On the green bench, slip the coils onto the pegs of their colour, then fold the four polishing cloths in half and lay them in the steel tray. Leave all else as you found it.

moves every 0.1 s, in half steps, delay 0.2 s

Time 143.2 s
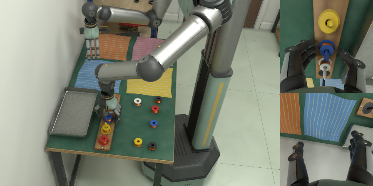C546 R448774600500600500516500401126t500425645i523574647m500574647r477574647e529745630 L473814515500600500400500510059t500539645i523463647m500463646r477463647e518698476

L504440500
L514428493e506460474
L529428482500498498500e518456463
L552456465500494500500
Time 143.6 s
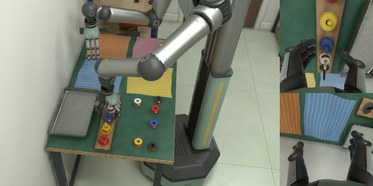C546 R448774600500600500516500401126t500425645i523574647m500574647r477574647e529745630 L473803515499600500400499510058t500539645i523463647m500463646r477463647e520691471

L571486451500490500500
L579502447500488498500
L579506447500488498500
L579508447500488500500
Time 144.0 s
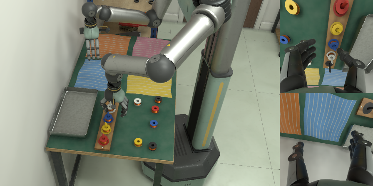C546 R448774600500600500516500401126t500425645i523574647m500574647r477574647e529745630 L485795506500600500400500504058t500539645i523463647m500463646r477463647e532687459

L579506449500490500500
L579506449500490500500
L579506449500490500500
L579506447500490500500
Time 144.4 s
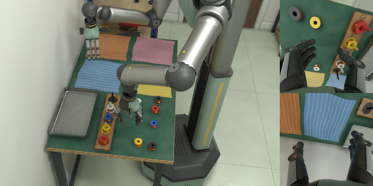C546 R448774600500600500516500401126t500425645i523574647m500574647r477574647e529745630 L502797494500600500400500496058t500539645i523463647m500463646r477463647e549685449

L579508447500490500500
L571518453500490500500
L562530460500490500500
L542546473
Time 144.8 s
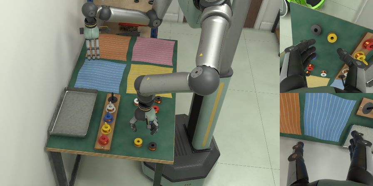C546 R448774600500600500516500401126t500425645i523574647m500574647r477574647e529745630 L519800482500600500401500488058t500539645i523463647m500463646r477463647e566681444

L523554486500498500500
L512554495e478520507
L504552502
L500538502
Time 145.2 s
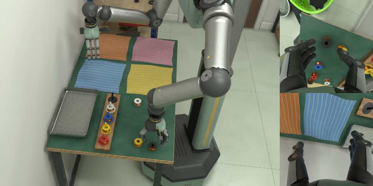C546 R448774600500600500516500401126t500425645i523574647m500574647r477574647e528745630 L527810476500600500401500484058t500539645i523463647m500463646r477463647e567684444

L504524502
L502510504
hold
hold
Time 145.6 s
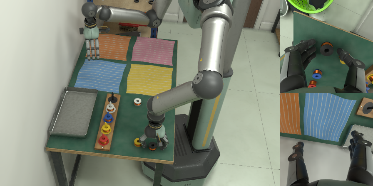C546 R448774600500600500516500401126t500425645i523574647m500574647r477574647e529745630 L527818476500600500401500484058t500539645i523463647m500463646r477463647e564688445

hold
Lt500497500i500504500m500503500r500504500
Lt500495500i500505500m500505500r500505500
Lt500495500i500505500m500505500r500505500
Lt500495500i500505500m500505500r500506500
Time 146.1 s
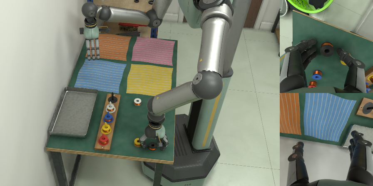C546 R448774600500600500516500401126t500425645i523574647m500574647r477574647e529745630 L527818476500600500401500484055t500537645i523465647m500465646r477466647e564688445

Lt500495500i500505500m500505500r500506500
Lt500495500i500505500m500505500r500506500
Lt500495500i500505500m500505500r500506500
Lt500495500i500505500m500505500r500506500
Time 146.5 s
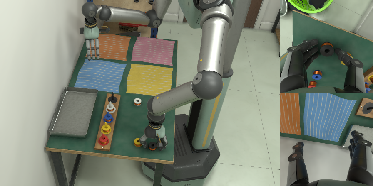C546 R448774600500600500516500401126t500425645i523574647m500574647r477574647e529745630 L527818476500600500401500484044t500532645i523471647m500471647r477472647e564688445

Lt500495500i500505500m500505500r500506500
Lt500495500i500505500m500505500r500506500
Lt500501500i500505500m500505500r500506500
Lt500501500i500505500m500499500r500506500
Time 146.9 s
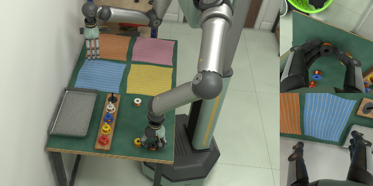C546 R448774600500600500516500401126t500425645i523574647m500574647r477574647e529745630 L527818476500600500401500484034t500527645i523477647m500476647r477479647e564688445

Li500505500m500499500r500506500
Li500505500r500506500
Li500505500r500506500
Li500505500r500506500
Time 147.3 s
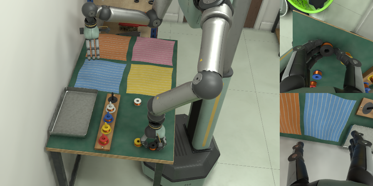C546 R448774600500600500516500401126t500425645i523574647m500574647r477574647e529745630 L527818476500600500401500484036t500529645i523482647m500475647r477486647e564688445

Li500505500r500506500
Li500505500r500507500
Li500505500
Li500506500r500504499
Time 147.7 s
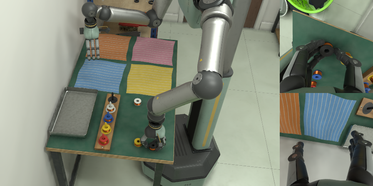C546 R448774600500600500516500401126t500425645i523574647m500574647r477574647e529745630 L527818476500600500401500484036t500529645i523488647m500475647r477492648e564688445

Li500506500
Lt500498500i500502500m500501500r500503499
Lt500493498i500503498m500504499r500505498
Lt500488497i500505497m500506498r500507497
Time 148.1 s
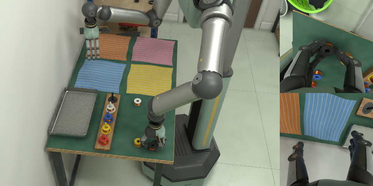C546 R448774600500600500516500401126t500425645i523574647m500574647r477574647e529745630 L527818476500600500401500484036t500529645i523492648m500475647r477495647e564688445

Lt500486495i500507496m500507498r500508496
L502498502t500487496
Lt500487496i500507497m500507498r500505498
hold
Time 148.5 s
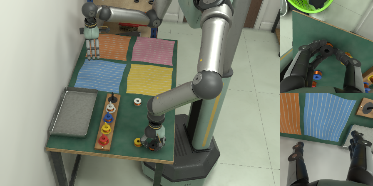C546 R448774600500600500516500401126t500425645i523574647m500574647r477574647e529745630 L527819476500600500401500484031t500526644i523492646m500477646r477499646e564688445

hold
L502486502
L502470502
L500452502
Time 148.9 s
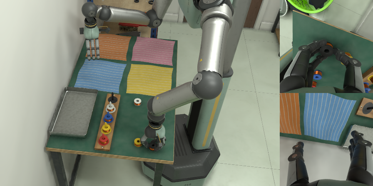C546 R448774600500600500516500401126t500425645i523574647m500574647r477574647e529745630 L527818476500600500401500484031t500526644i523492646m500477646r477499646e564687445

L496438506
L487428519
L478428535
L461446555500504498500
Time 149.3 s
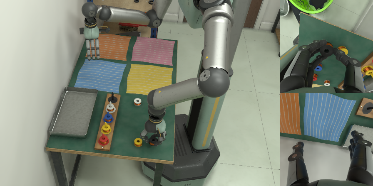C546 R448774600500600500516500401126t500425645i523574647m500574647r477574647e529745630 L527807477500600500401500484031t500526644i523492646m500477646r477499646e568683444

L450468571500510498500
L447488580500510500500e413520526
L445498580498508500500
L445500580498508500500
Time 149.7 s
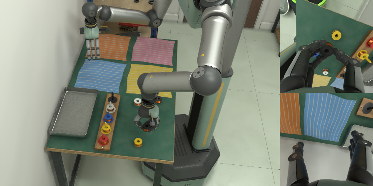C546 R448774600500600500516500401126t500425645i523574647m500574647r477574647e528745630 L516797492500600500401500489031t500526644i523492646m500477646r477499646e557683446

L447500582500508500500
L447500580500508500500
L445500582500508500500
L445500582500508500500
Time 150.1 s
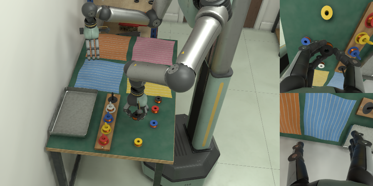C546 R448774600500600500516500401126t500425645i523574647m500574647r477574647e529745630 L504798509500600500400500495031t500526644i523492646m500477646r477499646e538689456

L445500580500508500500
L447500580500508502500
L447500582500508502500e433508572
L447500578500508500500
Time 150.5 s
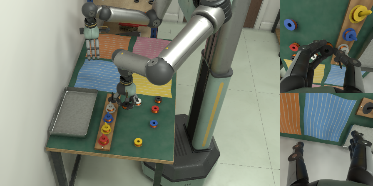C546 R448774600500600500516500401126t500425645i523574647m500574647r477574647e529745630 L493798525501600500400501501031t500526644i523492646m500477646r477499646e526692466

L449498575500508500500
L456498567500508502500
L463500554500506502500
L474500538500504500500
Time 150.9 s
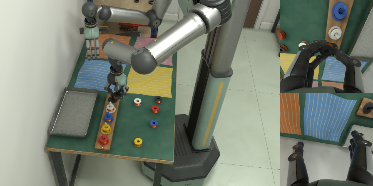C546 R448774600500600500516500401126t500425645i523574647m500574647r477574647e529745630 L480799543500600500400500508031t500526644i523492646m500477646r477499646e510695485

L485498523
L495496510
hold
hold
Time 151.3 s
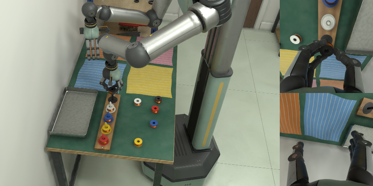C546 R448774600500600500516500401126t500425645i523574647m500574647r477574647e529745630 L476799549501600500400501509031t500526644i523492646m500477646r477499646e507695491

hold
hold
Li500506498m500508498r500504499
L502500500
hold
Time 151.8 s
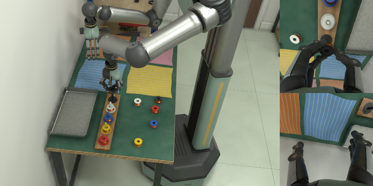C546 R448774600500600500516500401126t500425645i523574647m500574647r477574647e529745630 L476799549500600500400500509031t500526644i523492646m500477646r477499646e507695491

hold
hold
L504506500
L506516500
L506524502
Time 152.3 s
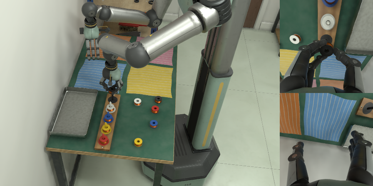C546 R448774600500600500516500401126t500425645i523574647m500574647r477574647e529745630 L476799549500600500400500509031t500526644i523492647m500477646r477499646e507696491

L502528502
L502530500
L502530500
L502532500
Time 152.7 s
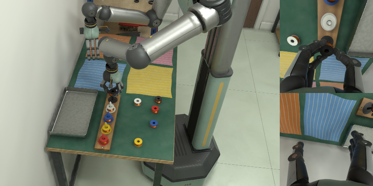C546 R448774600500600500516500401126t500425645i523574647m500574647r477574647e529745630 L476805549501600500400501509031t500526644i523492647m500477646r477499646e508699493

L502530500
L502524500
L502520500
L502510500
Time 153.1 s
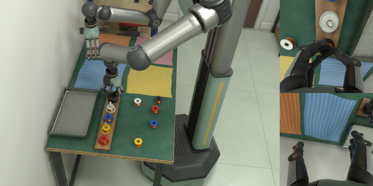C546 R448774600500600500516500401126t500425645i523574647m500574647r477574647e529745630 L476811549501600500400501509031t500526644i523492647m500477646r477499646e509702495

hold
L502498500
hold
Lt500491498i500505498m500507498r500503499
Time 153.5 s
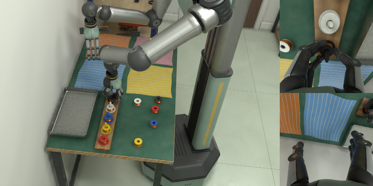C546 R448774600500600500516500401126t500425645i523574647m500574647r477574647e529745630 L476814549500600500400500509031t500526644i523492647m500477646r477499646e509703495

Lt500497499i500502499m500502499r500501499
Lt500501500i500499500m500499500r500499500
hold
Li500499500m500499500r500499500
Lt500501500i500499500m500499500r500498500
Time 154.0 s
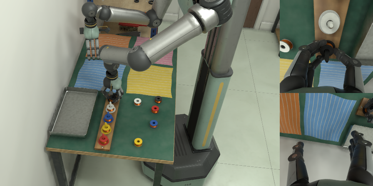C546 R448774600500600500516500401126t500425645i523574647m500574647r477574647e529745630 L476814549500600500400500509033t500527645i523491647m500476646r477498646e509703495

Lt500503500i500496500m500497500r500496500
Lt500508500i500490500m500494500r500489500
Lt500510500i500483499m500491500r500484500
Lt500512500i500475498m500489500r500476499
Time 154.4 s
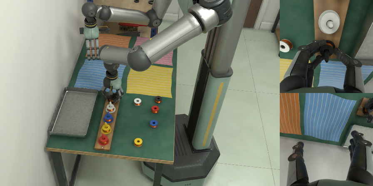C546 R448774600500600500516500401126t500425645i523574647m500574647r477574647e529745630 L476814549500600500400500509036t500529645i523490647m500474646r477497646e509703495

Lt500512500i500479500m500488500r500475500
Li500488500m500492500r500480500
Lt500504500i500496501m500496500r500488501
Lt500501500m500501500
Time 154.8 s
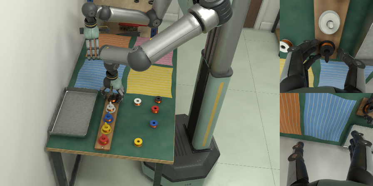C546 R448774600500600500516500401126t500425645i523574647m500574647r477574647e529745630 L476814549500600500400500509062t500542645i523465646m500461647r477471646e509703495

Lt500499500
Lt500498500m500503500
Lt500497500
Lt500496500m500502500
hold
Lt500497500
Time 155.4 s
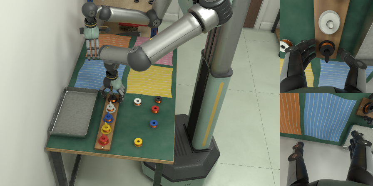C546 R448774600500600500516500401126t500425645i523574647m500574647r477574647e529745630 L476814549500600500400500509062t500542645i523463647m500462647r477463647e509703495

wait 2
L502486502
L502472502
L502454500
L504440498
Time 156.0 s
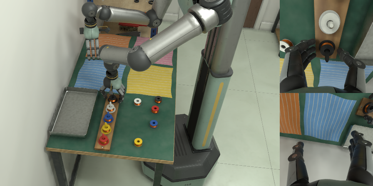C546 R448774600500600500516500401126t500425645i523574647m500574647r477574647e529745630 L476812549500600500400500509059t500539645i523463647m500463647r477463647e509702495

L518428495
L538428492
L563458486
L585490480
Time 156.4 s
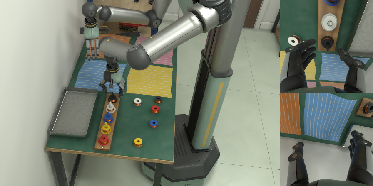C546 R448774600500600500516500401126t500425645i523574647m500574647r477574647e529745630 L479799548500600500400500509059t500539645i523463647m500463647r477463647e509695488

L595506476e531506458
L595508478e531506460
L595508478500502500500e534508462
L595508478
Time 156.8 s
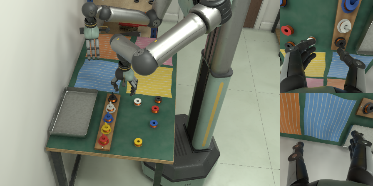C546 R448774600500600500516500401126t500425645i523574647m500574647r477574647e529745630 L497796543500600500400500509059t500539645i523463647m500463647r477463647e516696478

L595508478500500500500
L595510480
L587520480
L573532483
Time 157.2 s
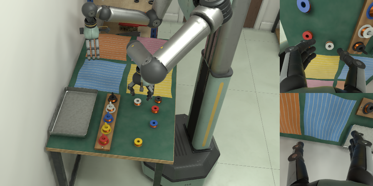C546 R448774600500600500516500401126t500425645i523574647m500574647r477574647e529745630 L517799538500600500400500510059t500539645i523463647m500463647r477463647e525699470

L549546489
L530556494
L514556499
L506552502
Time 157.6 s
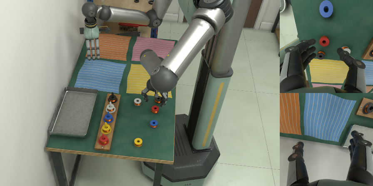C546 R448774600500600500516500401126t500425645i523574647m500574647r477574647e529745630 L531807535500600500400500510059t500539645i523463647m500463647r477463647e532705467

L502540502
L502526502
L502510502
hold
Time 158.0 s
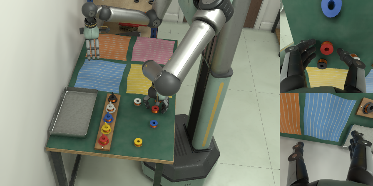C546 R448774600500600500516500401126t500425645i523574647m500574647r477574647e528745630 L532817535500600500401500510059t500539645i523463647m500463647r477463647e534709468

L500498502
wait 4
L500498504
hold
hold
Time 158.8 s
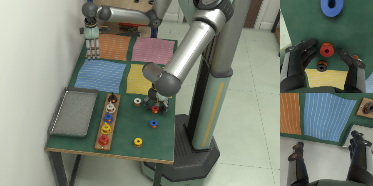C546 R448774600500600500516500401126t500425645i523574647m500574647r477574647e529745630 L532819535500600500401500510059t500539645i523463647m500463647r477463647e535710469

hold
Lt500497500i500504500m500504500r500504500
Lt500495500i500505500m500505500r500505500
Li500505500m500505500r500505500
Lt500495500i500505500m500505500r500505500
Lt500495500i500505500m500505500r500505500
